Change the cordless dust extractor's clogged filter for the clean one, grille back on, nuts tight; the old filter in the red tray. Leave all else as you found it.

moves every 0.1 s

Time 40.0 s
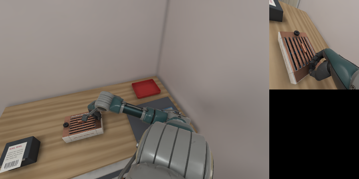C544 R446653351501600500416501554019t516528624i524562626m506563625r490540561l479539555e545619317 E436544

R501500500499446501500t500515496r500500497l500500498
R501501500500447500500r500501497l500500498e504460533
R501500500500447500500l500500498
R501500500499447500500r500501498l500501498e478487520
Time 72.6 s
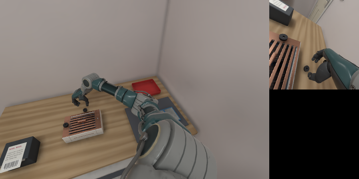C544 R417654375500600501402500519044t515517624i524576626m506576626r490541563l478539558e512607334 E436544

R493471479500540500500r500500502l500500502
R491479471500540500500e495515488
R490486467500541500500r500499501
R490492464500542500500r500499501
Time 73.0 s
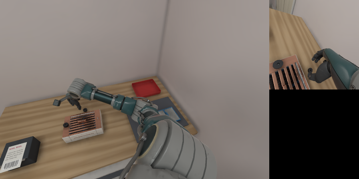C544 R413646363500600500427500568044t515517624i523576626m506576626r490541565l478539559e512613329 E436544

R489495463500542500500
R489498462500541500500
R489499461501541500500
R490500461501540499500
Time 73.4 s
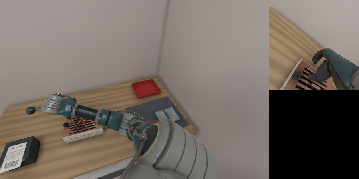C544 R409645349499600500476499597044t515517624i523576626m506576626r490540566l478539559e498621318 E436544

R490500463500538499500
R492503470499533499500
R494506477500526499500
R497505487500516499500
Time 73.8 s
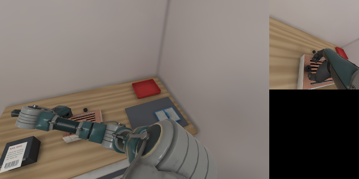C544 R407646340499600500515500599044t515517624i523576626m506576626r490540566l478539559e482623306 E436544

R499502494
hold
hold
hold
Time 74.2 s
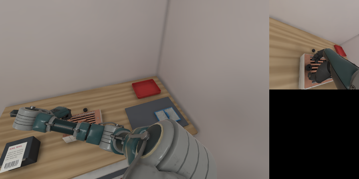C544 R406647338500600500521500598044t515517624i523576626m506576626r490540566l478539559e480623305 E436544

R500506499t500503500i500497500m500497500
R500513500i500499500m500498500
R500516500t501507499i500496499m500496499r500500499l501500499
R500512500t500501500i500499500m500499500r500500501l501500500
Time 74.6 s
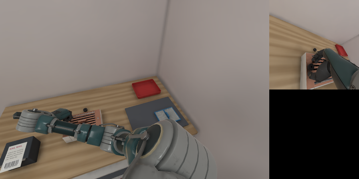C544 R406651339500600500521500598039t515520624i523574625m506574625r490540566l478539559e481624304 E436544

R500506499t500505499i500497499m500497499r500500499
R501502499t499500500i500499500m500499500r500500501
Rt500504500m500498500r500500499
Rt500498501m501500501r500500501
Rt500501500i500499500m501498500
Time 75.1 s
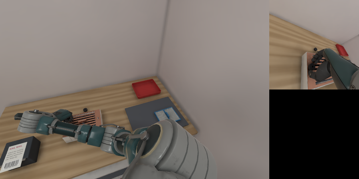C544 R406653339500600500521500598033t515523624i523572625m506571626r490540566l479539559e481624304 E436544

R501499499500499500500t500504500i500496500m500495500
R501499499500498500500m500494500
R500499498500498500500t500504500i500497500m500495500
R500499498500498500500t500501500i500497500m500495500
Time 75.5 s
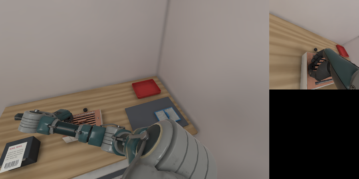C544 R406653339500600500519500598025t515527624i523568625m506566625r490540566l479539559e482624304 E436544

Rt500499500i500497500m500495500
R500499499500498500500t500498500i500497500m500495500
R500499499500494500500i500496500m500500499
R500500499500488500500m500501499e511500509
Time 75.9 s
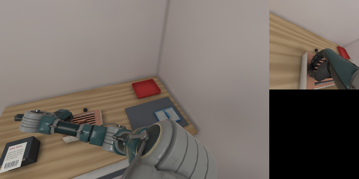C544 R406653339500600500512500599023t515525624i523564625m506563626r490540566l479539559e483624304 E436544

R500500499500472500500i500496500
R500500500500456500500t500505499i500499499m500496499r500500499
R502501500500446500500t501512497i500497499m500492498r500500497l500500498e548496532
R501501500500444500500t501518495i499495498m499490497
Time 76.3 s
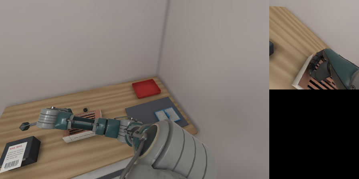C544 R406653339501600500453500588020t517527624i524562625m506561625r490540565l479539558e496624313 E436544

R501501500499443500500t500519495i499493498r500500497l501500497
R500500500499444500500t498518495r500500497
R501500501499445500500m500492497r500500497l501500498
R501501501499446500500r500500497l500500498
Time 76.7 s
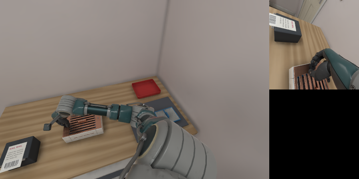C544 R405653338501600500408501539019t517528624i523562625m506561625r490540562l479539556e509616326 E436544

R501501501499447501500r500500497l500500498
R500501500499448501500e493467525
R500500501499448500500t497517495r500501497l500501498e482467522
R501500502499449500500
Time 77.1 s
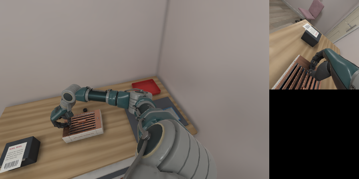C544 R405654338500600500406501467019t517528624i524562625m506561625r490540559l479540554e507604336 E436544

R501500501499448500500
R501500500499446500500r500501499l500501498
R500500500499444500500
R500500500500443500500
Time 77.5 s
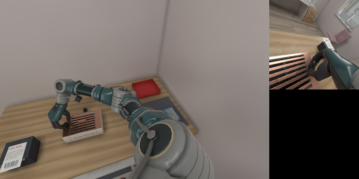C544 R405654338500600500452500412019t517529624i524563625m506561625r490541557l478541551e489599334 E436544

R501500499500443499500t496516495r499501499l500501499
R501500499500443499500
R501499499500455499500
R501498499500476499500
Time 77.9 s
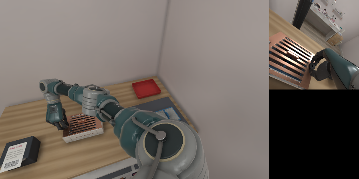C544 R406654339499600499528500404018t514530624i524563625m506561625r490542556l478542551e466589325 E436544

hold
hold
Rt500514496i498491497m500491496r500501499
R501499498500500500500
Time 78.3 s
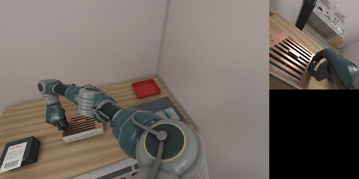C544 R405654338500600499531499405018t513530624i524563625m506562625r490542556l478542551e463588324 E436544

hold
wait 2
R501499499501501499500t500509498i500495499m500494498
R501498500502503499500t500502500i500499500m500499500
R501499500502506499500t500499500i500501500m500501500
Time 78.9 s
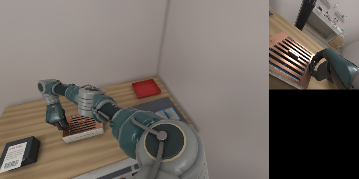C544 R405654338500600499529499404019t514529624i524564625m507562625r490543556l478542550e463588324 E436544

R501499500501512500500t500498500i499501500m500501500
R502500500501528500500t500497499i499501499m500501499
R502500500501545500500t500497500i500502500m500502500
R503499500501555500500t500495500i500505499m500507499r500498502l500499502
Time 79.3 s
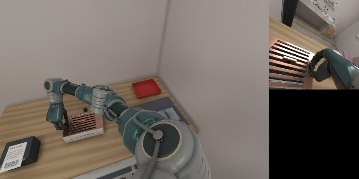C544 R406654339500600500504500400024t514527623i523566625m507565625r490543556l478542550e476594330 E436544

R502498500500558500500t501496501i500506501m499507500r500499503l500499503e563523518
R501499499500558501500i500506500m499506499r500498507l501498506
R500499498500558501500i500501500m500502500l501499503
R500499497500557501500i500499500e548514502
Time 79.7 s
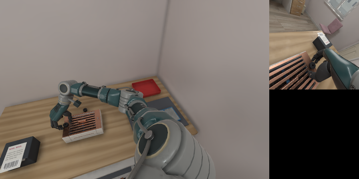C544 R406654339501600501425501434035t514523624i523573625m506573625r490540562l478540555e500602335 E436544

R500498497500555501500r500500502l501498503e536525489
R500499498500554501500m500499500r500500502e523536476
R501500499501555500500r500500502e512536472
R501499499501556500500r500500502l500500501
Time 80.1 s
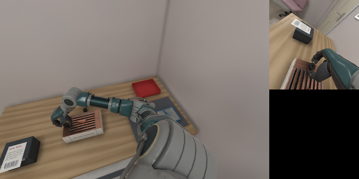C544 R406653338501600499400501504034t514522624i523571625m506572625r490540564l479538558e510614328 E436544

R500499499501557500500r500500502l500501501
R500499498501557500500
R500499498502558500500l500501501
R500498498502558500500
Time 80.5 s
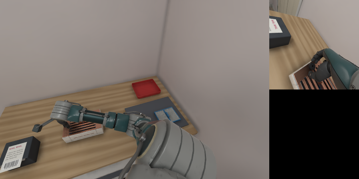C544 R406653338500600499425501567034t514522624i523571625m506571625r490540566l479539559e504624316 E436544

R500498498501558500500
R500499498501557499500
R500499497501556499500e448494472
R500498497501539499500
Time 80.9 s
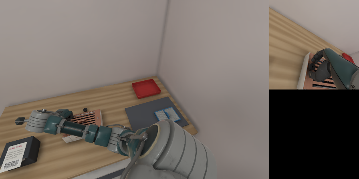C544 R406653339499600500495500600034t514522624i523571625m506571625r490540566l479539560e485626303 E436544

R501498498501518499500
hold
R501499498
hold
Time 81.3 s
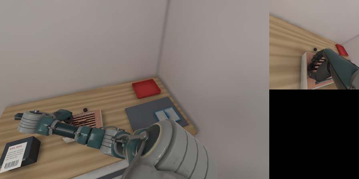C544 R406653339499600500521500598034t514522624i523571625m506571625r490540566l479539560e481625301 E436544

hold
hold
R500499499
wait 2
R500500499500499500500t501502500i500498500m500499500
